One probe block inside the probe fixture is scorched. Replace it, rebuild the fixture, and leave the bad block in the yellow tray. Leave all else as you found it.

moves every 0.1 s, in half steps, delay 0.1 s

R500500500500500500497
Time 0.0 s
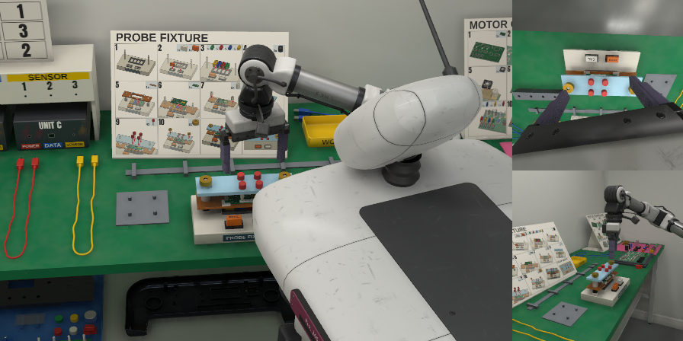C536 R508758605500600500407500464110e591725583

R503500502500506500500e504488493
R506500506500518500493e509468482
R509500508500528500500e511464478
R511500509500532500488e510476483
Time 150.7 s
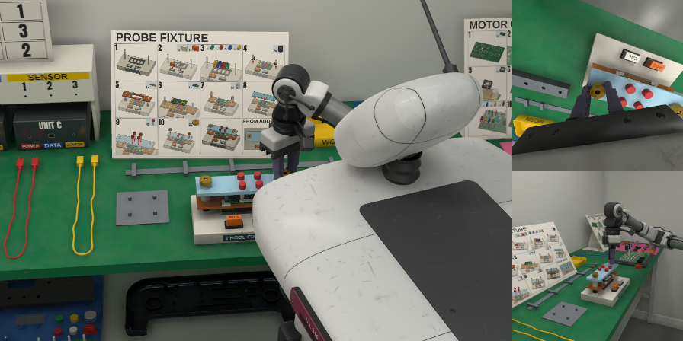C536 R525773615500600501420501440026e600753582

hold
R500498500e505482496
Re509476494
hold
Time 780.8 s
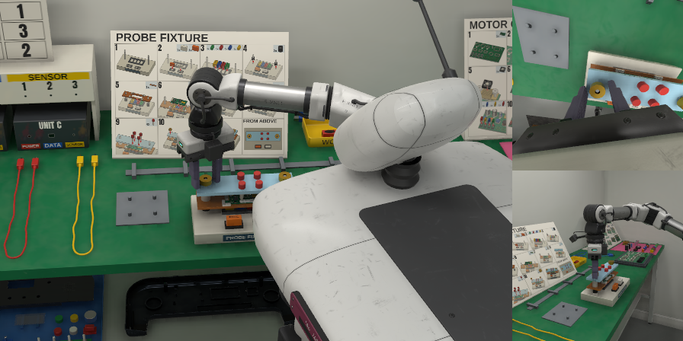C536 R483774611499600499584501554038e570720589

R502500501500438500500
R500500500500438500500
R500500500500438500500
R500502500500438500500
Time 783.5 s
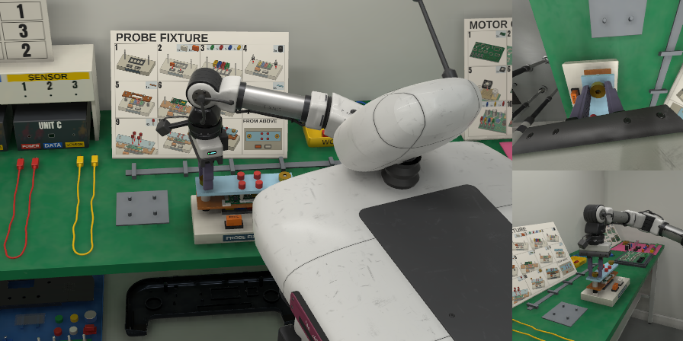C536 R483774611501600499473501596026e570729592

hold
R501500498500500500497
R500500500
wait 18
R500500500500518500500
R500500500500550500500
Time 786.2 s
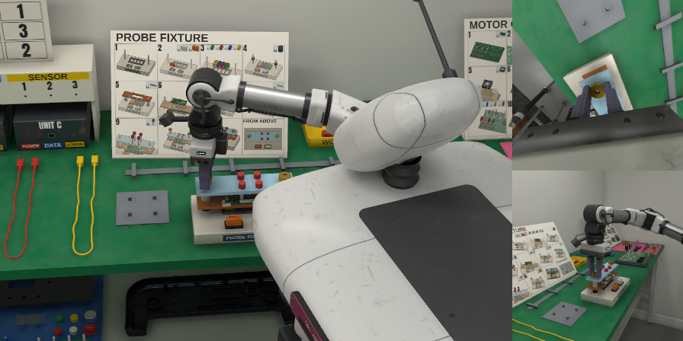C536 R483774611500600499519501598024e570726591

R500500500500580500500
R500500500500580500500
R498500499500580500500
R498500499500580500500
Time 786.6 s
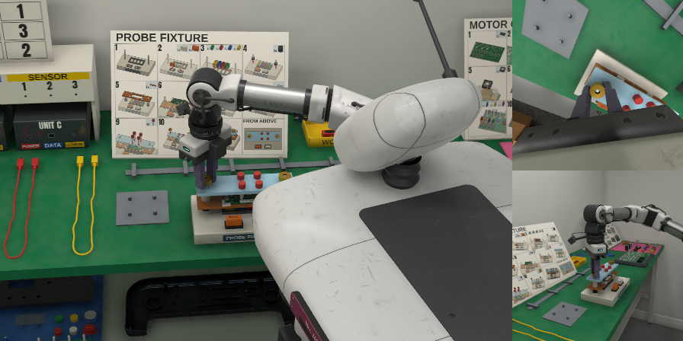C536 R483774611500600499571501571024e570722589

R498500499500580500500
R500500500500580500500
R500500500500582500500
R500500500500582500500
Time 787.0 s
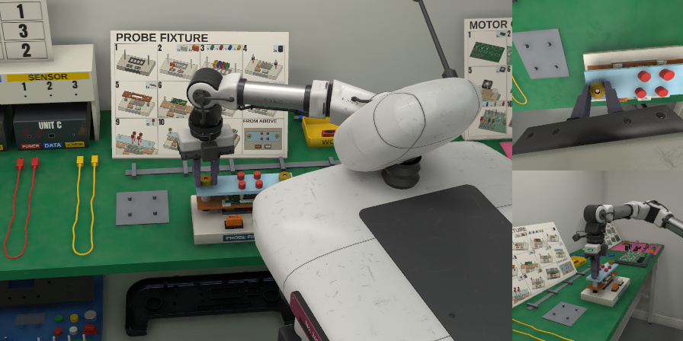C536 R483774611499600499598501519024e570716587

R500500500500580500500
R500500500500580500500
R500500500500580500500
R500500500500580500500
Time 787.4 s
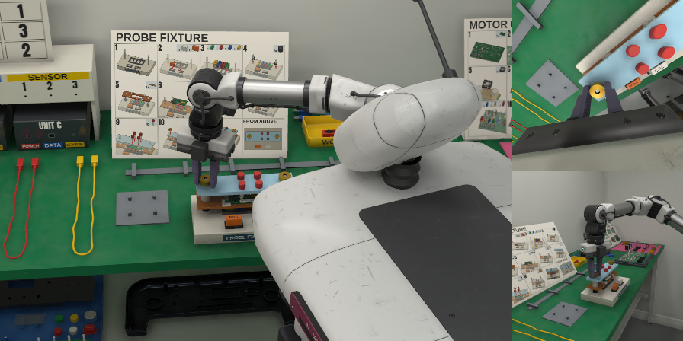C536 R483774611499600500591501460024e570711584

R500500500500580500500
R500500500500580500500
R500500500500580500500
R500500500500562500500
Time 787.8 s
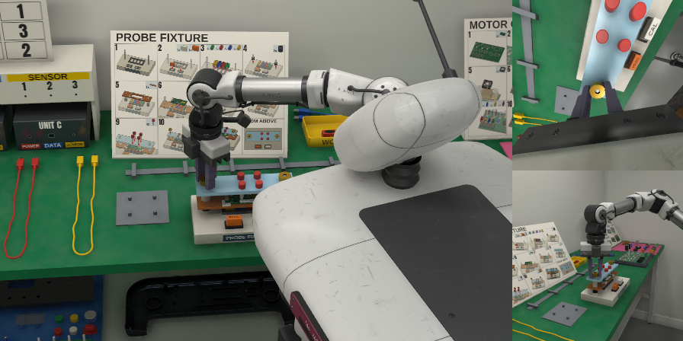C536 R483774611499600501553501415024e568704581

R500500500500532500500
hold
hold
R500500500500498500514e503512507
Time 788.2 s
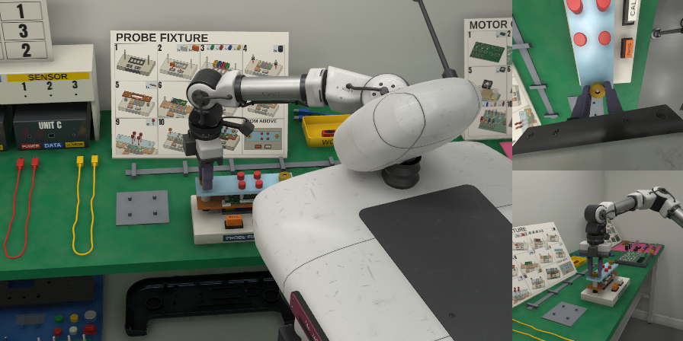C536 R483774611499600501526501404024e568703580

hold
hold
hold
hold
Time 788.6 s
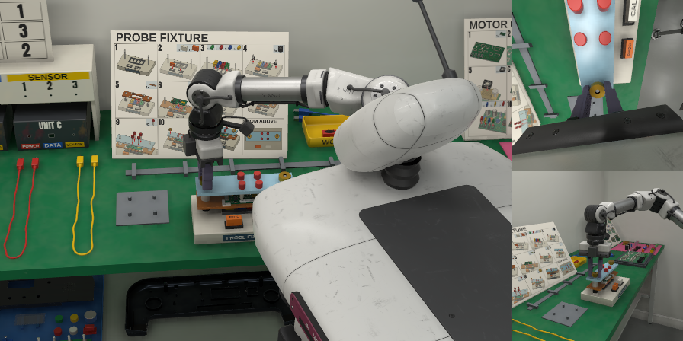C536 R483774611499600501527501404027e568704580

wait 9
R500500500500500500494
hold
hold
hold
R500500500500500500494
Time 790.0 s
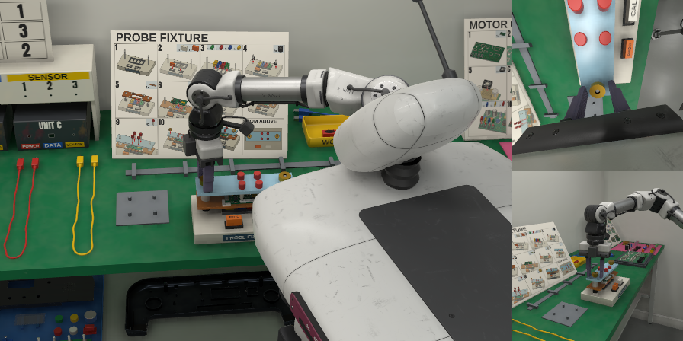C536 R483774611499600501527501404036e568704580

R500500500500500500494
R500500500500500500494
R500500500500500500494
hold
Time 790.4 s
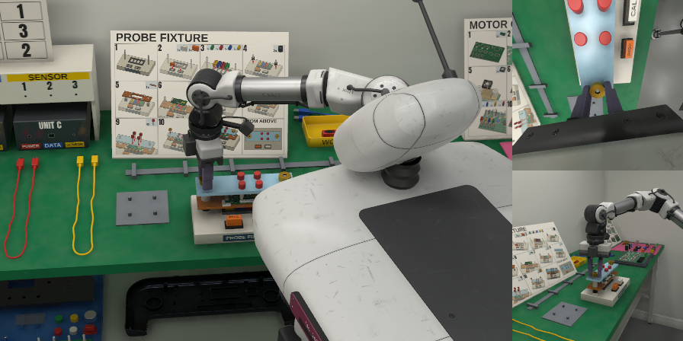C536 R483774611499600501527501404025e568704580

hold
R500500500500500500494
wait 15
R500500500500500500515
R500500500500500500514
hold
hold
hold
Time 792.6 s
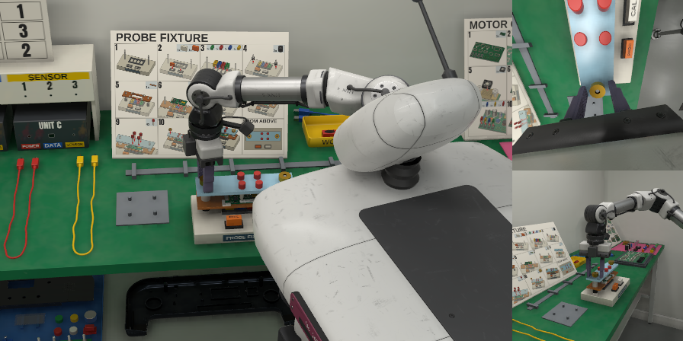C536 R483774611499600501527501404039e568704580

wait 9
R500500500500486500500
R500500500500462500500
R500500500500444500500
R500500500500438500500
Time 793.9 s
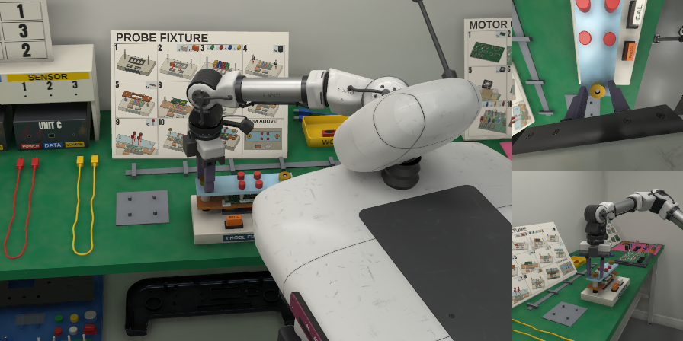C536 R483775611499600501539501408038e568705581

R500500500501438498500
R500500500502438501500
R500500500500438500500
R500500500500438500500
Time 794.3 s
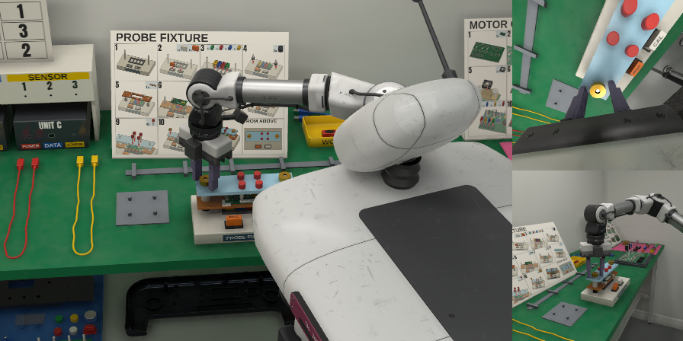C536 R483774611499600501576502435038e570710584

R497500501500438500500
R500500500501438498500
R500500500503438499500
R500500500502438501500
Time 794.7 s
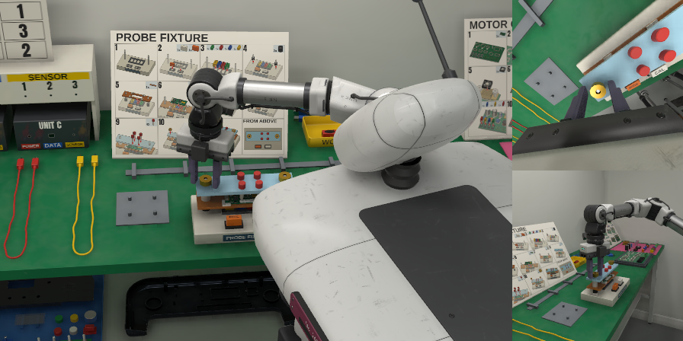C536 R483774611499600500597501476038e570714586

R500502500500438500500
R500500500500438500500
R499500497500438500500
R500500500500438500500
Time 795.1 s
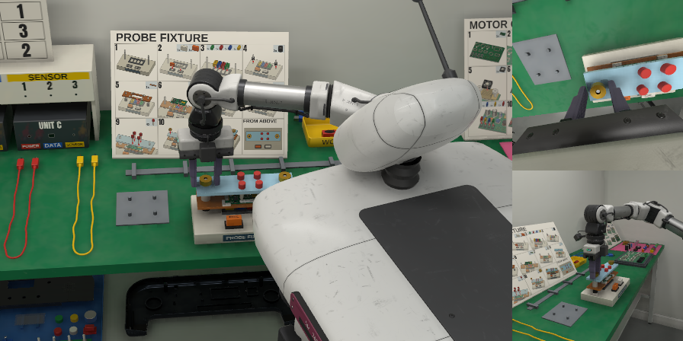C536 R483774611499600500597501522038e571718588

R500500500501438498500
R500500500501438498500
R500500500500438500500
R502500501500438500500
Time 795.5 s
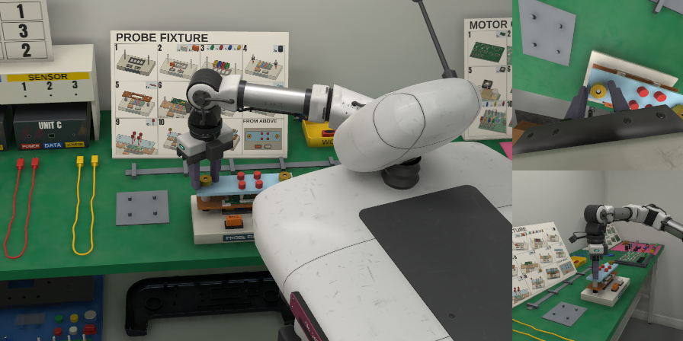C536 R483774611499600500577501564038e571722589

R502500501500438500500
R500500500500438500500
R500500500500438500500
R499500502502438501500
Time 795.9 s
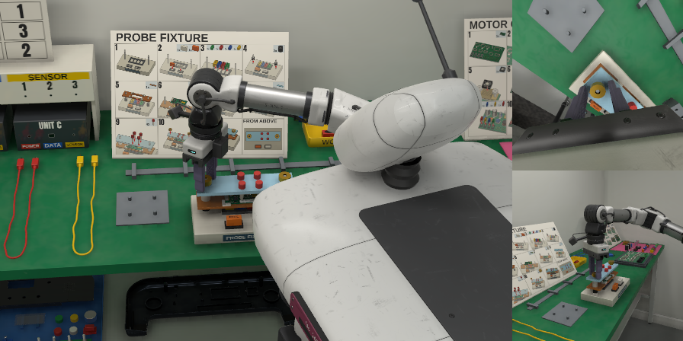C536 R483774611499600500540501592038e571726590

R500500500503438499500
R500502500501438498500
R498500499500438500500
R500500500500452500500
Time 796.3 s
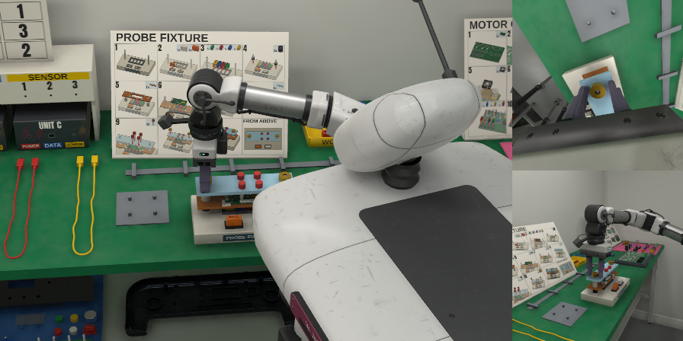C536 R483774611500600500495500600038e571729591

R501500498500476500500
R500500500
hold
hold
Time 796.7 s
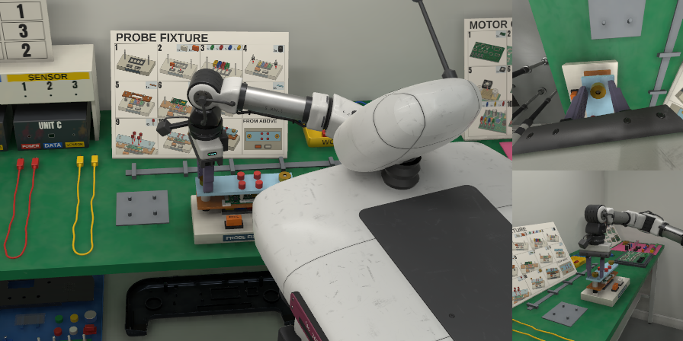C536 R483774611499600500473500596038e571730592

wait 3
R500500500500500500494
hold
hold
R500500500500500500494
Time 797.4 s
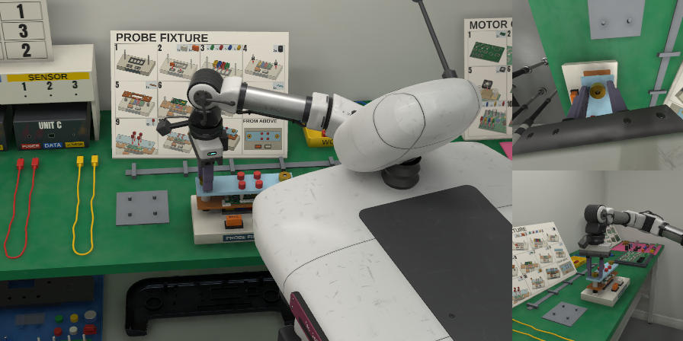C536 R483774611499600500473500596032e571730592

hold
R500500500500500500494
hold
R500500500500500500494
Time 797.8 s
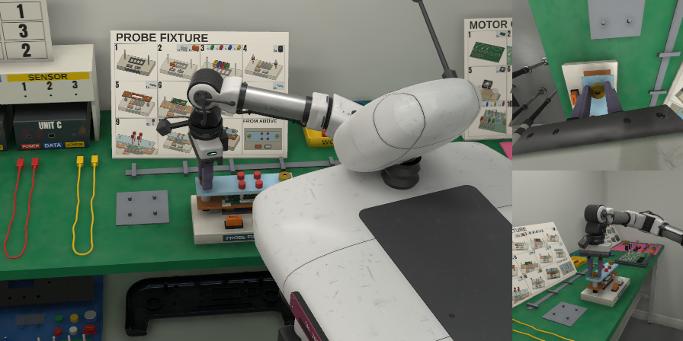C536 R483774611499600500473500596024e571730592

hold
R500500500500500500494
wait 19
R500500500500506500500
R500500500500518500500
R500500500500528500500
R500500500500532500500
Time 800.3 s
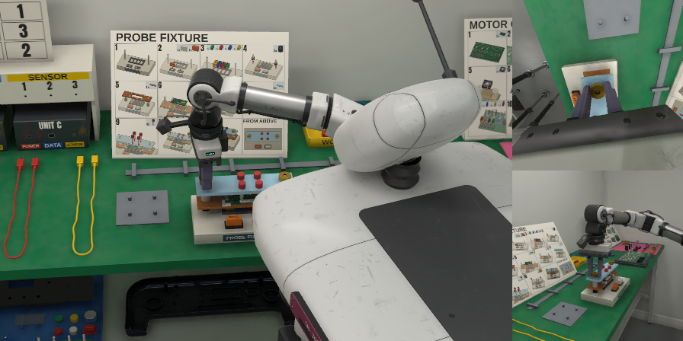C536 R483774611499600500481500598024e571730592

R500500500500532500500
R500500500500532500500
R500500500500532500500
R500500500500530500500
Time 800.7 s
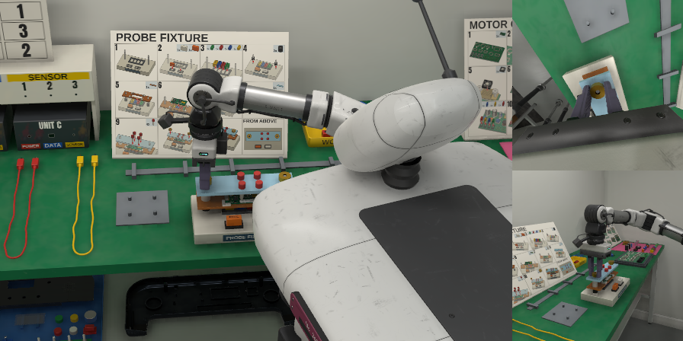C536 R483774611499600500505500600024e571728591

R500500500500530500500
R500500500500532500500
R500500500500532500500
R500500500499530502500
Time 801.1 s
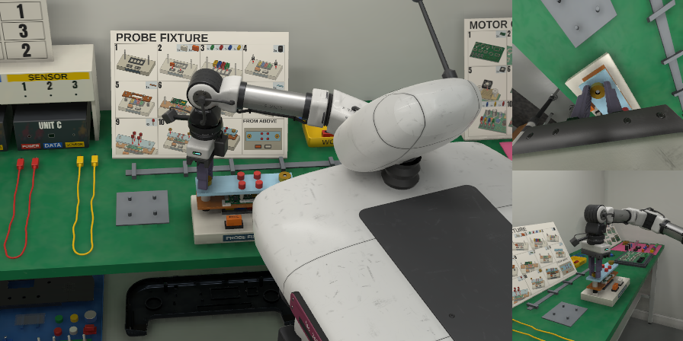C536 R483774611499600500528500596024e571726591

R501500498499530502500
R501500498500530500500
R500500500498532499500
R500500500498532499500
